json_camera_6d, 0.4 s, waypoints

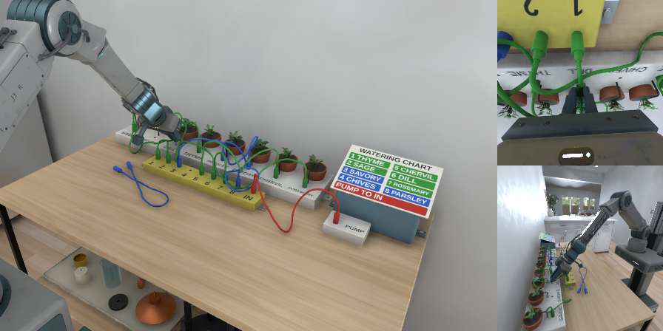R -231 -92 1236, 25 36 90, -91 -24 35, 13. Base. Camera 625, 4 -86 -51
{"arm": {"position": [-0.231, -0.092, 1.236], "rotation": [-0.341, 0.900, -0.270, -0.907, -0.240, 0.346], "gripper": 0.013}, "base": [0.000, 0.000, 0.000]}

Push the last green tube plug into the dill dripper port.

{"arm": {"position": [-0.232, -0.076, 1.244], "rotation": [-0.340, 0.901, -0.269, -0.907, -0.239, 0.345], "gripper": 0.000}, "base": [0.000, 0.000, 0.000]}
